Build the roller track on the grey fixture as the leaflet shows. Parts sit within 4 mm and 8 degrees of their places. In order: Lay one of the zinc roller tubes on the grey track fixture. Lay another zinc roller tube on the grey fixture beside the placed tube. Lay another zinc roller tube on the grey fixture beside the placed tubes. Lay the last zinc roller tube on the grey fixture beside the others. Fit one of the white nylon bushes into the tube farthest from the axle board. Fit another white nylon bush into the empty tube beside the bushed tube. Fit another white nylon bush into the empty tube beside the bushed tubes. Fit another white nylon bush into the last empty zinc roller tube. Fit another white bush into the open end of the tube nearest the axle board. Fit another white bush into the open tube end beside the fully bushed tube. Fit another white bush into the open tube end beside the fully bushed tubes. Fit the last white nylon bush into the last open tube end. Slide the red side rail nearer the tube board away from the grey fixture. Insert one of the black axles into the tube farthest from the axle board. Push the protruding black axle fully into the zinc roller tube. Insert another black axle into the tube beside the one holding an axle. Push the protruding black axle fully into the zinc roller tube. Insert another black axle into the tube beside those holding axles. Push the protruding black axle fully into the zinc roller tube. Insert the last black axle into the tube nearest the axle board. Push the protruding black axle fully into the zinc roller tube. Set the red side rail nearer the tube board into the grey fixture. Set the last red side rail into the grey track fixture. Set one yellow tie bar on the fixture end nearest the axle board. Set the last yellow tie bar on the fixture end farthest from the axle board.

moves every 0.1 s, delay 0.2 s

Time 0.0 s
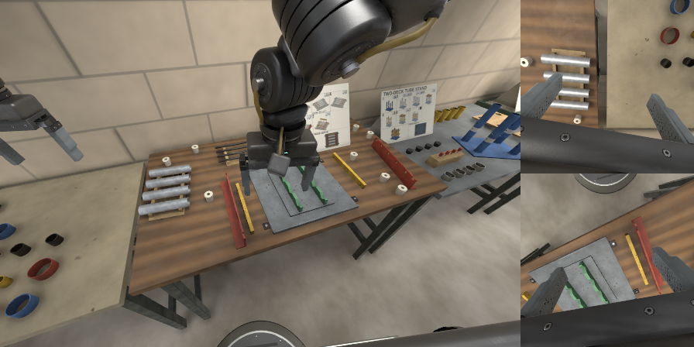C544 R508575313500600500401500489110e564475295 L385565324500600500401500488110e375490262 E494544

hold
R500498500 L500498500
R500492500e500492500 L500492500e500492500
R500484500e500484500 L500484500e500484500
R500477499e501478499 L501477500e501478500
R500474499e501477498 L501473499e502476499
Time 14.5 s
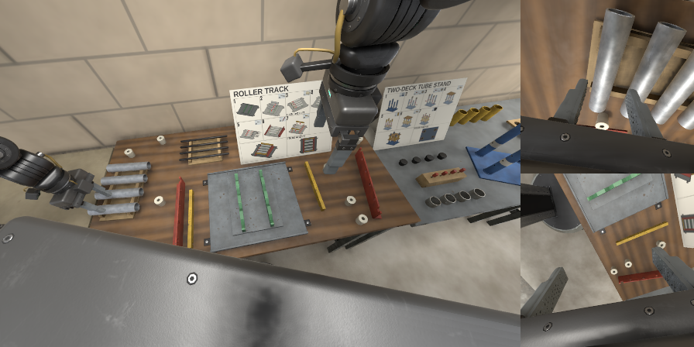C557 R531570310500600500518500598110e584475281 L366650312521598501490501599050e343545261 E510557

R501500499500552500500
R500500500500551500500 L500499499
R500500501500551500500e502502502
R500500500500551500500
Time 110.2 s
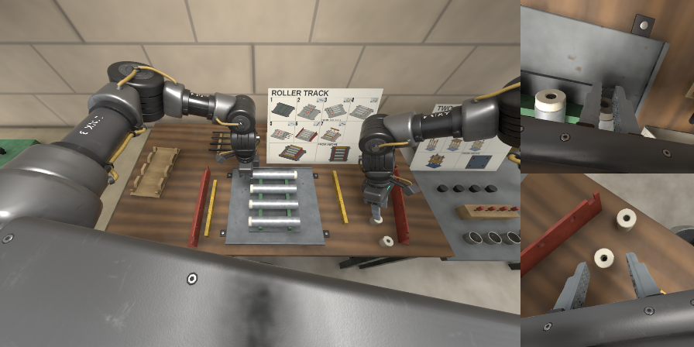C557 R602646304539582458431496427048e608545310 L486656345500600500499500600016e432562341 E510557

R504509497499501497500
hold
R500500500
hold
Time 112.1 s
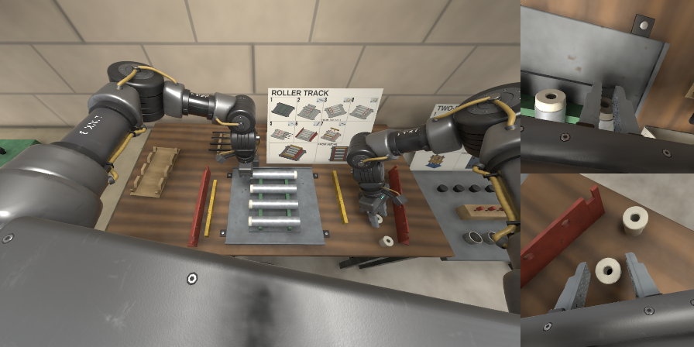C557 R604659303543579457430500429033e603555312 L486656346500600500499500600016e431562341 E510557

hold
R499498500 L499500498
R496486501501499502500 L496500491
R492474503501498506500 L494500483
R485475506502497512500 L495499476e496499500
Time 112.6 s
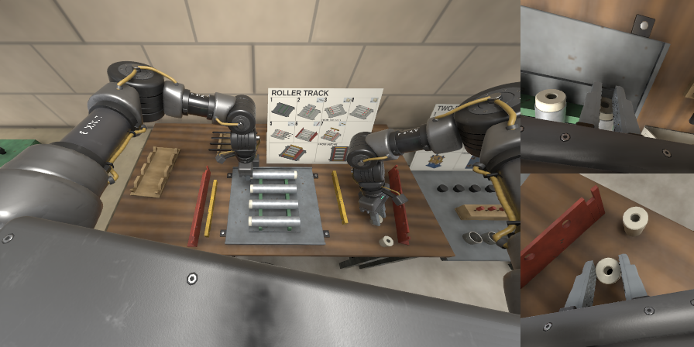C557 R604658303543579457430499429031e604554312 L486656345500600500499500600016e431562341 E510557

R479484509502496517500 L498499471e502493501
R477492510502495519500 L501500472e507494501
R477495511503494519500 L502500477e505497501
R477497512504494519500 L501500486
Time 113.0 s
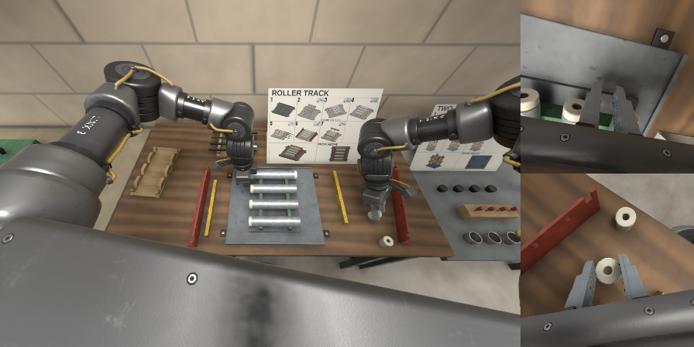C557 R597649307530587461435489425031e612545309 L485656335500600501499499600016e431561341 E510557

R476497512504494519500
R475498511505494519500
R475498511506494519500e521507485
R476499511506494519500
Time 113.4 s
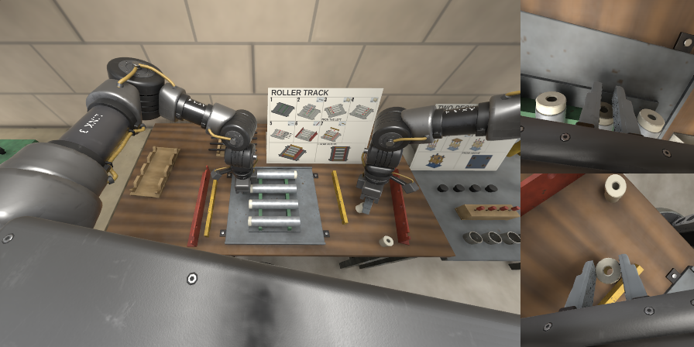C557 R587647311509594467447476419031e619543304 L485656330500600501499499600016e432560341 E510557

R477499511506494518500
R477499511507494518500
R476499511507494518500
R476500511507494518500
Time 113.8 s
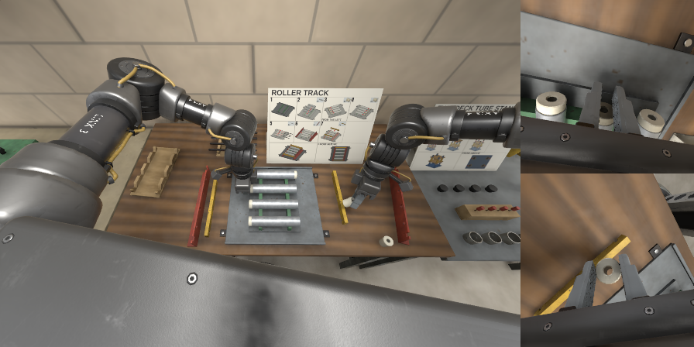C557 R577647316486596475461471412031e626546299 L485656330500600500499500600016e432561341 E510557

R476500511508494518500
R476500511509495518500
R477500511509495517500
R477501511509495517500
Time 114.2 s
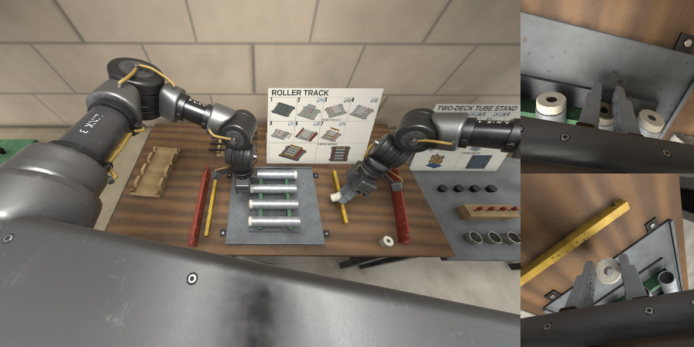C557 R567647320463591482477473407031e631552294 L485656330500600500499500600016e432561341 E510557

R477502511510495517500 L500500500
R476504511510495517500e504519493
R476505511511495517500e503520493
R477508511511496517500e501523494
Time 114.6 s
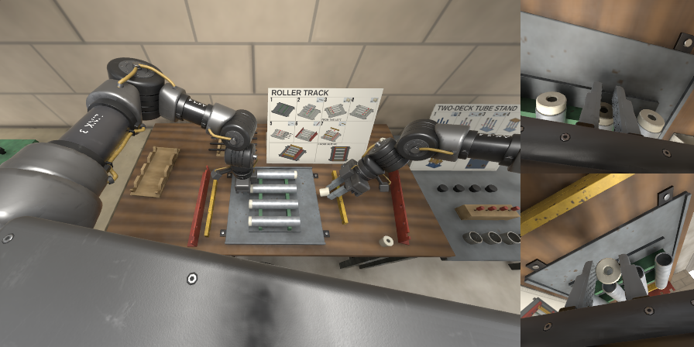C557 R557647325443582490490481402031e633559291 L485656330500600500499500600016e432561341 E510557

R478510511511497516500
R480510509509497513500
R481509506507498510500
R483508504505499506500
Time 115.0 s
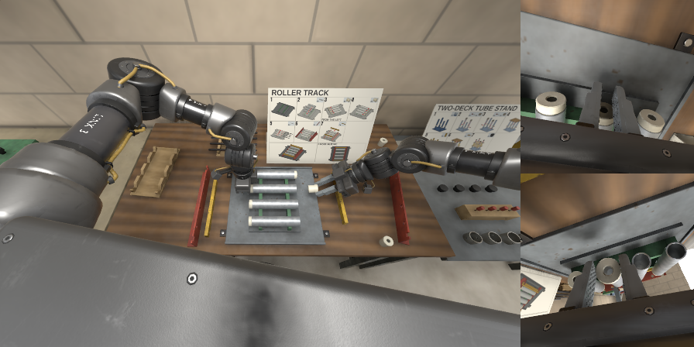C557 R547651329426567497499495400031e632569290 L485656330500600500499500600016e432561341 E510557

R485507502
R491504500
R496502499
hold
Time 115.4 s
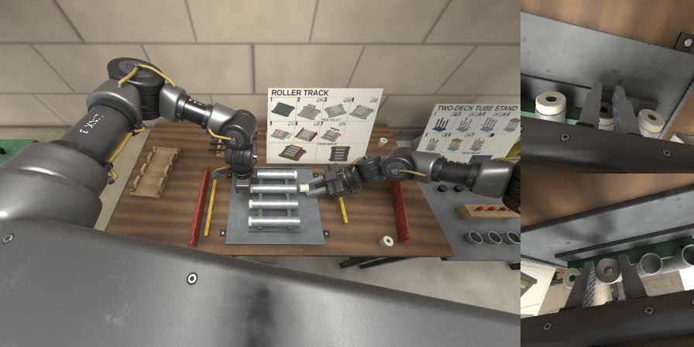C557 R541654331421562499501500400031e630574291 L485656330500600500499500600016e432561341 E510557

hold
hold
R499500500500501501500 L501500500
R498500499 L502500500
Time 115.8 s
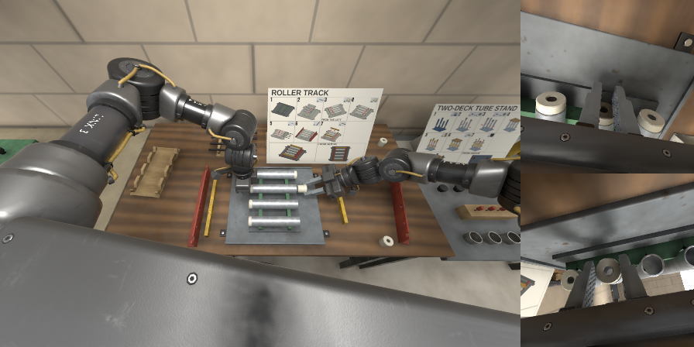C557 R540654330421562499501500400031e630574291 L485656330500600500499500600016e432561341 E510557

R496500499 L503500500
R493499500 L504500499
R490499500
R488500500
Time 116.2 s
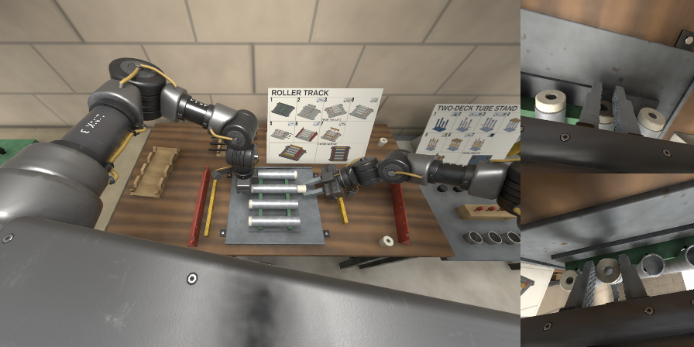C557 R539654330421561500500500400031e629575291 L486656330500600500499500600016e433561341 E510557

R486500500
R486500500
hold
R497500500
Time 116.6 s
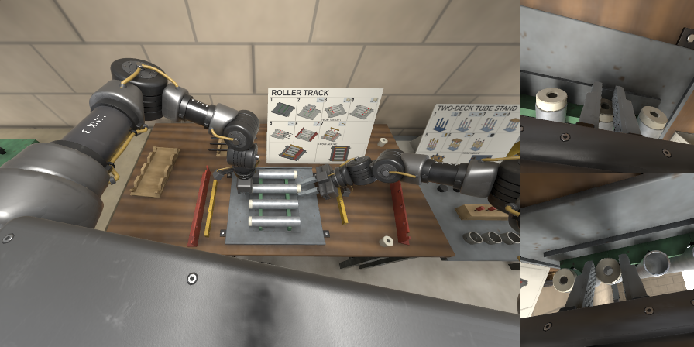C557 R534654330421561500500500400031e627576293 L486656330500600500499500600016e433561341 E510557

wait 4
R500500499500500500513
hold
hold
hold
